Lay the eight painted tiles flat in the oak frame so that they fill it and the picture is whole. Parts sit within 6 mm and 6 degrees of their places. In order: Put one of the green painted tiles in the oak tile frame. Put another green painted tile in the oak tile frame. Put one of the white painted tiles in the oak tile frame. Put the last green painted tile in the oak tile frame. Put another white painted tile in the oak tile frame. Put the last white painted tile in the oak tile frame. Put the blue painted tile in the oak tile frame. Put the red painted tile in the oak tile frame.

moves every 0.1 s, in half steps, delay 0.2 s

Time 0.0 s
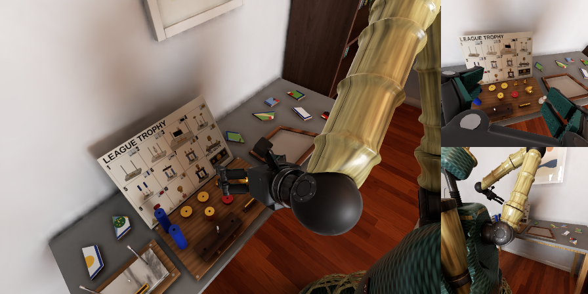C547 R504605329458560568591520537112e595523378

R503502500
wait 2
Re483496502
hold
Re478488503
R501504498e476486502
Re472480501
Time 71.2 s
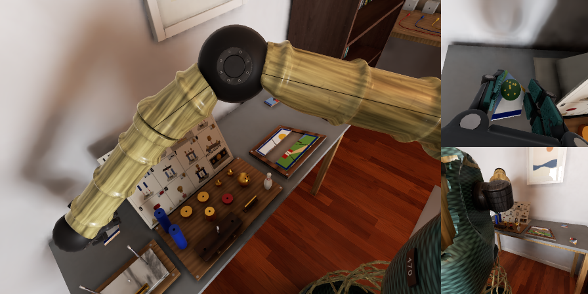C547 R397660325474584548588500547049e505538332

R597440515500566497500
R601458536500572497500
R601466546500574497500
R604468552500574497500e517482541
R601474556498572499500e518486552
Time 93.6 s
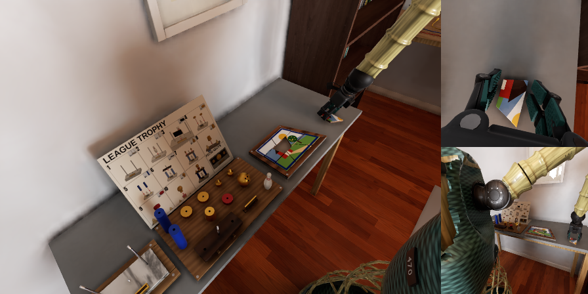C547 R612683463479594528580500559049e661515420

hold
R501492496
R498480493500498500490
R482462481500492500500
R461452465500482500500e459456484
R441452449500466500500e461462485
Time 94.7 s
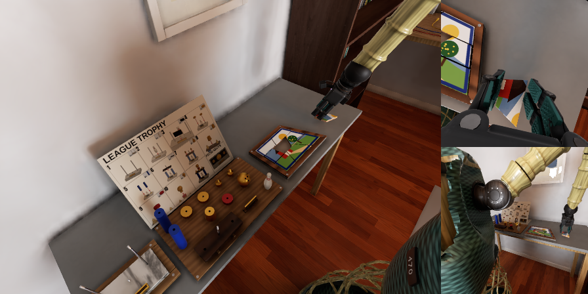C547 R596670450471594520555499584049e654504415

R427496438500434500500e399490506
R426496435500434500500e381488504
R422498434499432502500e362488499
R423504436499432502500e355494494
R428510439499436502500e366504493
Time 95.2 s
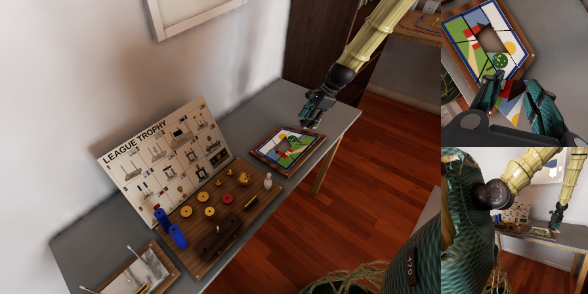C547 R574668433466594498492500600049e628499414

R433510443500438500500
R440512446500446500500
R446516453500454500500
R457520464499466502500
R471522475499478502500e441526505
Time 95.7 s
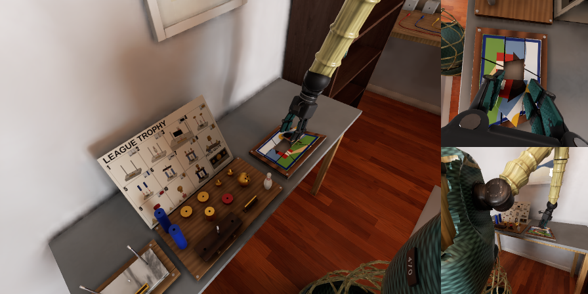C547 R556670418473594480441500581049e601500412

R487518485500488503500e455520503
R495512494502496501500
hold
hold
hold
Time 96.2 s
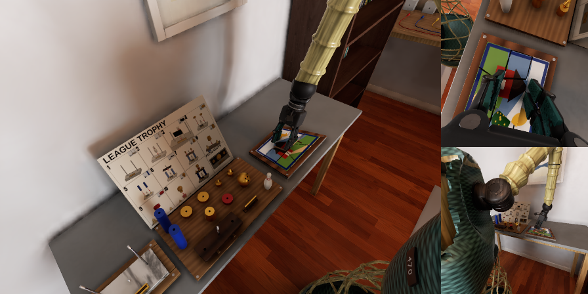C547 R550675413475594476430500571049e593503412

R501500498
hold
R500504497500502500500
R500508497
R501512498
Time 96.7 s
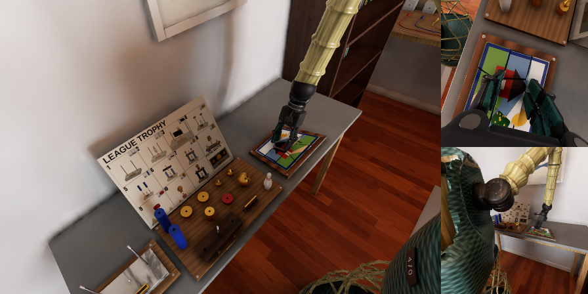C547 R549675413475594476430500572049e593504412

R501512498
R501510498
R501508498
R501506498
R501506498
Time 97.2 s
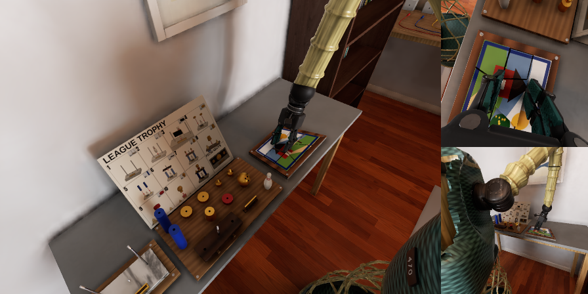C547 R549678413475594476430500572049e593506414

hold
R502504497
hold
R501500498
hold
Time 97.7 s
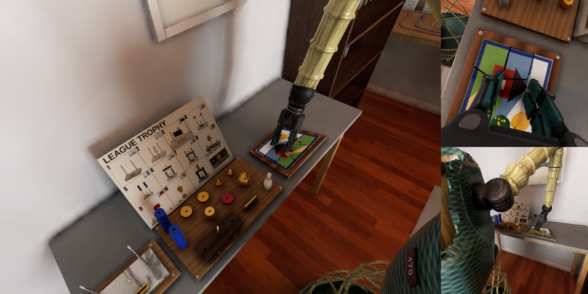C547 R549679413475594476430500572049e593507415

hold
hold
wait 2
R502500497500500500510
R502500497499502502508
hold
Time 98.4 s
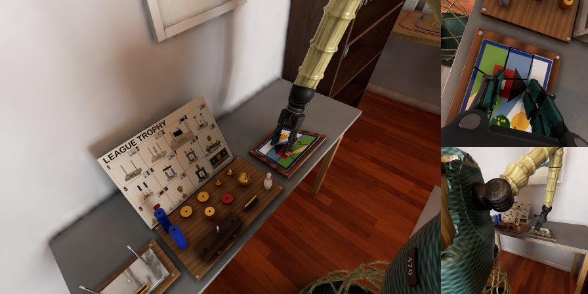C547 R549679413475594476430500572049e593507415

hold
R501498498
R501490498
R501478498503500500504
R501454498506500499500
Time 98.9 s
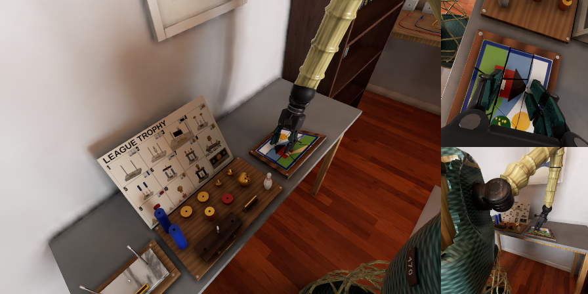C547 R549679413474594476431500572057e594507415

R501432498510500500520
R501414498516502499500
R502408497521502499531
R503412500521502499500
R501424498521502499521
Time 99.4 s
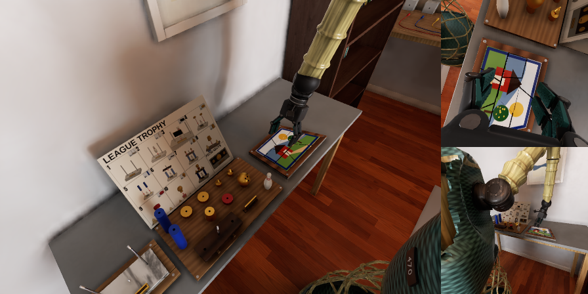C547 R549662413474595485432493573084e596488399

R503442500517502498500
R502458501513502500500
R500474500
R502486501503500500500
hold
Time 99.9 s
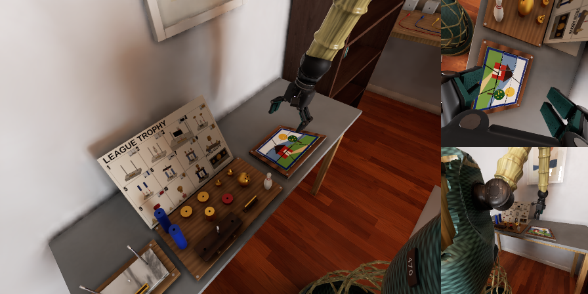C547 R549645413474597500433482572112e598475384

hold
hold
hold
hold
hold
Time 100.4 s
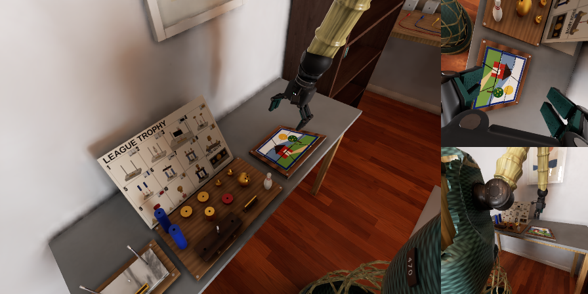C547 R549644414475597501433482572112e598475382

hold
hold
hold
hold
hold
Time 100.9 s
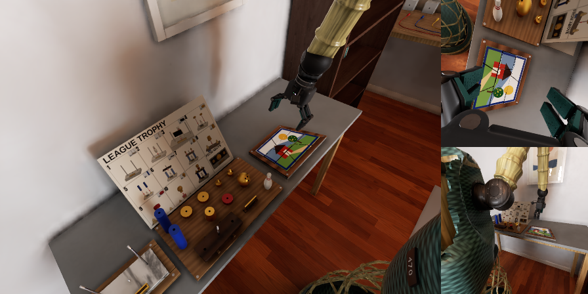C547 R549644414475597501433482572112e598475383

hold
hold
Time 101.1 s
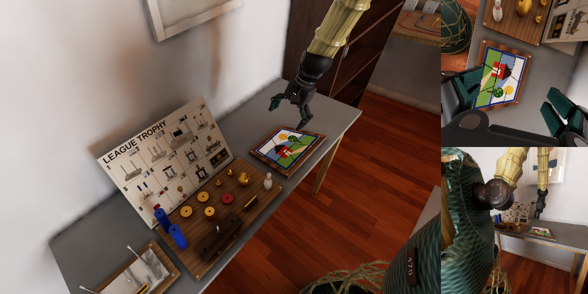C547 R549644414475597501433482572112e598475383

hold
hold
hold
hold
hold
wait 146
done
